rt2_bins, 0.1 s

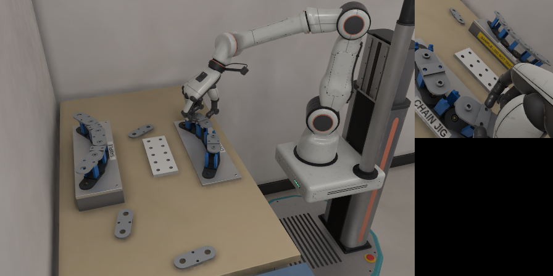R 497 -104 76, 0 1 -100, 95 30 0, 23, tips 24 37 155, 24 97 156, 9 64 89, -15 60 80, -31 60 72. Base. Camera 809 1116 828, -22 -81 -55, -96 27 0

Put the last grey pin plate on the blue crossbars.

0 128 128 126 128 129 129 241 128 128 128 128 128 128 128 128 128 128 128 128 128 128 128 128 128 128
